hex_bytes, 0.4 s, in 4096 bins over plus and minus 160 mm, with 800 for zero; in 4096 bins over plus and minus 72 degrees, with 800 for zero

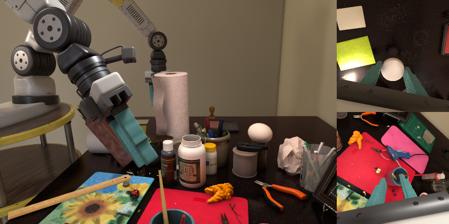R -51 188 386, 51 82 -25, 41 -49 -77, 34. L -46 248 1014, -1 100 0, 92 1 -39, 54. Camera 376, -1 27 96, 100 5 0

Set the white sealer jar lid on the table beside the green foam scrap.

7FD8017FF800800800B1C80985EC6D7F87F884E97A
